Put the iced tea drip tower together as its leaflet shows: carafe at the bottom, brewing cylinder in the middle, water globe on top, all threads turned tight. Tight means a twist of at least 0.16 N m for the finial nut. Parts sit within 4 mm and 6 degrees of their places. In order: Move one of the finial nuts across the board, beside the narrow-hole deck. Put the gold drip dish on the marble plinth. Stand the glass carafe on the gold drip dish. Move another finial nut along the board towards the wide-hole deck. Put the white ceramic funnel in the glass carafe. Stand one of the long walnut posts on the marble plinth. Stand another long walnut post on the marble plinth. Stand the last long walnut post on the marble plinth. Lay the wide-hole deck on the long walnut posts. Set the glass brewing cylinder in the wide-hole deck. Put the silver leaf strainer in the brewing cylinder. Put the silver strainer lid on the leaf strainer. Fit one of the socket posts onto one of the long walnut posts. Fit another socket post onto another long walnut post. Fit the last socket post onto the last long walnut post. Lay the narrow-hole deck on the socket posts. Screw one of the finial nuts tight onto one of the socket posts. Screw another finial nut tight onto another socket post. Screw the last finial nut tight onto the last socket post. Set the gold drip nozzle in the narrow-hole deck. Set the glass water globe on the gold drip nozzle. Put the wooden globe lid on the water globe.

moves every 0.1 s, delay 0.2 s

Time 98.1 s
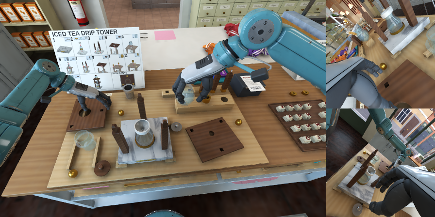C551 R525582326499600500400499509035t515522624i524572626m507572626e608554291 L426625352502600501401502486085t515503625i524403626m507403626e407570283

R511527509500504500500
R505520504501503500500
R502510501
hold
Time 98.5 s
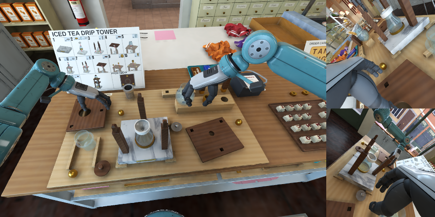C551 R530594330500600500401500516035t515522624i524572626m507572626e611558287 L426625352502600501401502486085t515503625i524403626m507403626e407570283

R500500500
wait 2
L500502500
L500503500
L500504500
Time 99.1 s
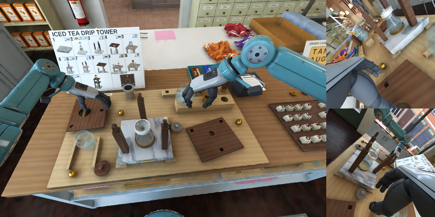C551 R530594330500600500401500516035t515522624i524572626m507572626e611558287 L426626352502600501401502486085t515503625i524403626m507403626e408571283

L500505500
L500506500
L500505500
L500505500
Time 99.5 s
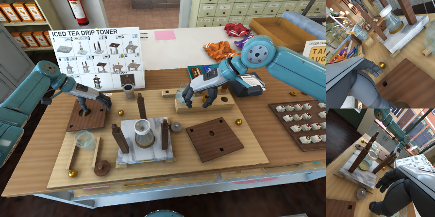C551 R530594330500600500401500516035t515522624i524572626m507572626e611558287 L426627352502600501401502486085t515503625i524403626m507403626e408571283

L500505500
L501506500
L501505500
L500504500
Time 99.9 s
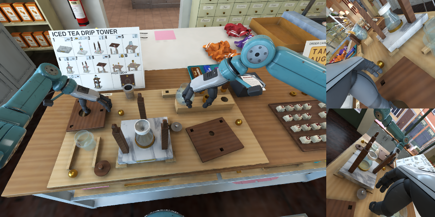C551 R530594330500600500401500516035t515522624i524572626m507572626e611558287 L426630352502600501401502486085t515503625i524403626m507403626e409571284

L499503500
L500502500
L500502500
L500502500
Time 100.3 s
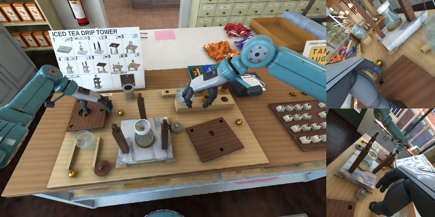C551 R530594330500600500401500516035t515522624i524572626m507572626e611558287 L426631352502600501401502486085t515503625i524403626m507403626e410571284

hold
L500501500
hold
hold
hold
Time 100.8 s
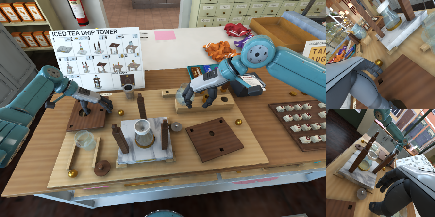C551 R530594330500600500401500516035t515522624i524572626m507572626e611558287 L426632352502600501401502486085t515503625i524403626m507403626e410571284

Lt500496500i500505500m500505500
Lt500491500i500510500m500510500
Lt500491500i500511500m500511500
Lt500491500i500510500m500510500
Lt500492500i500504500m500505500
Lt500499500i499500500m500501499
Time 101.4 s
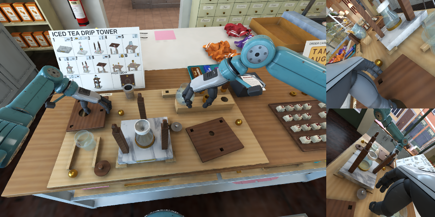C551 R530594330500600500401500516035t515522624i524572626m507572626e611558287 L426632352502600501401502486067t515495625i524413626m507413626e410571284

Lt500491500i499503500m500504499
Lt501483499i499508499m500508498
Lt501482499m500509499
Lt501481498i500510499m499511498
Lt501481498
Li500510500
hold
L500496500
L500490500
L500482500500497500500
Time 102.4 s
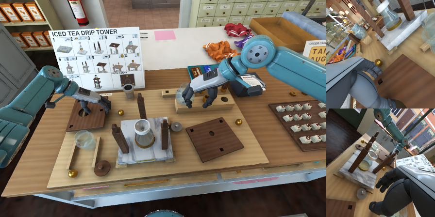C551 R530594330500600500401500516035t515522624i524572626m507572626e611558287 L426632352502600501401502486063t515493625i524415625m506415625e410571284

L500474500500493500500
L500465500500490500500
L500457500500486500500
R500500500 L500453500500483500500e478494487
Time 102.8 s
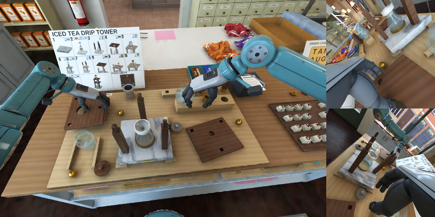C551 R530594330500600500401500516035t515522624i524572626m507572626e611558287 L426621352502600501403502477063t515493625i524415625m506415625e404572280

L501452500500482500500e480491489
L503454499500482500500e483491491
L505457498500481499500
L507460497499482499500
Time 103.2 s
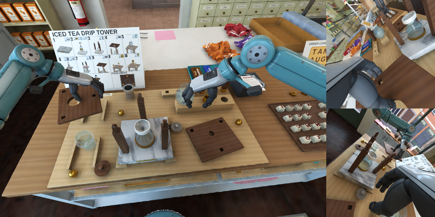C551 R530595331500600500401500516035t515522624i524572626m507572626e611558287 L427604352501600502410502456063t515493625i524415625m506415625e395570275

L510463495499483500500
L514467495500483500500
L517471494500483500500
L519474492500484500500
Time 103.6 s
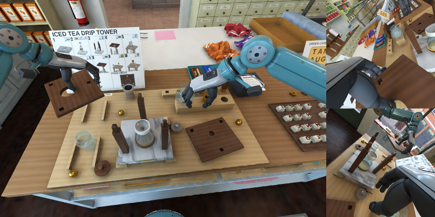C551 R530595330500600500401500516035t515522624i524572626m507572626e611558287 L430587351501600502425502434063t515493625i524415625m506415625e392567273

L522476491500484500500
L526479490499484499500
L529482489499483499500
L532484487500482500500
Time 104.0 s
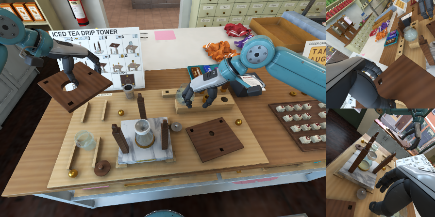C551 R530595330500600500401500516035t515522624i524572626m507572626e611558287 L439576347500600503443503418063t515493625i524415625m506415625e393565275

L535488486500482500500
L539491485500482500500
L542493484499481500500
L543495483499480500500e527487522
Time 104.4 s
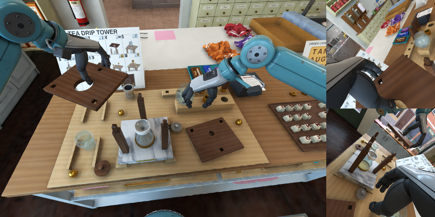C551 R530595330500600500401500516035t515522624i524572626m507572626e611558287 L453571342500600503467503406063t515493625i524415625m506415625e400564281

L543498483500481500500e522476521
L538503485500484500500t500480498m500510499e520474518
L533507487499487500500e520478515
L526512490499489500500e517484511
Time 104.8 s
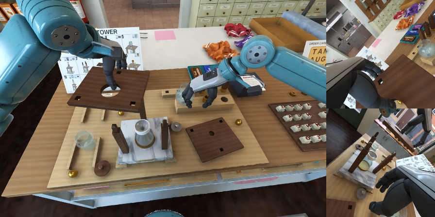C551 R530595330500600500401500516035t515522624i524572626m507572626e611558287 L473570334499600503497503400063t515493624i524416625m506415625e410557290

L518517493499491500500e512491507
L510518496500494499500e505496503
L504515498500497499500e500498500
L501509499e498499499
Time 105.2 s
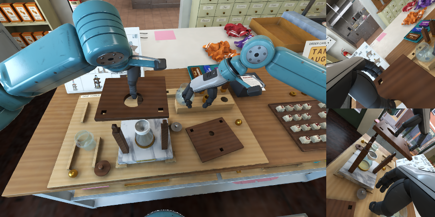C551 R530595330500600500401500516035t515522624i524572626m507572626e611558287 L481576331498600502510503400063t515493624i524415625m507415625e416552293

Le499500500
L500501500
hold
hold
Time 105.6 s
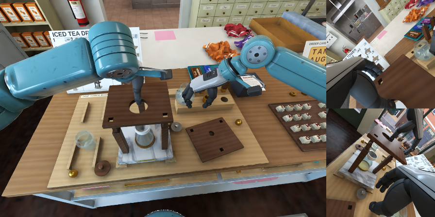C551 R530595330500600500401500516035t515522624i524572626m507572626e611558287 L482579330499600503511503401063t515493624i524415625m507415625e415552293

L500500500
L500502501499499500500e499495500
L500504502e498492500
L500504501e498493500
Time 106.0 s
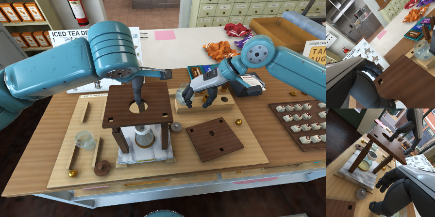C551 R530595330500600500401500516035t515522624i524572626m507572626e611558287 L481580331499600502512502401063t515493624i524415625m507415625e415552293

L500505500e498497500
L500505500
L500504500
L500504500
